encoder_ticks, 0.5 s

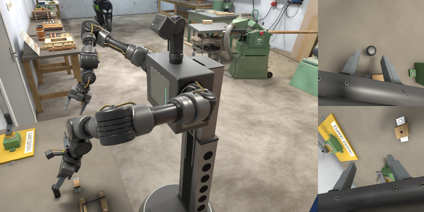R joints 122 36 -124 130 -62 -18 99, 526 -250 174, 50 1 -87, -85 18 -49, 70. L joints 104 21 -122 101 -48 -21 -26, 636 142 86, 52 -11 -85, -21 -98 0, 46. Torso joints 763. Base. Camera 524 908 807, -34 -80 -50, -92 40 0
3438,2456,641,3523,1340,1838,3172,70,3233,2286,664,3195,1499,1805,1757,46,763,0,0,2048

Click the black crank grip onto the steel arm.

3438,2455,641,3524,1340,1838,3172,70,3169,2272,651,3134,1549,1778,1708,38,763,0,0,2048
